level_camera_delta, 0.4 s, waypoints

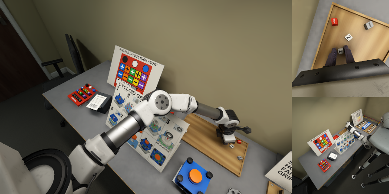R 459 704 320, 34 94 -2, -6 0 -100, 25. Base. Camera 727, 2 74 67, 100 -2 0

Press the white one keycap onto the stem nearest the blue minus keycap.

R500501499500500500484 B500500500
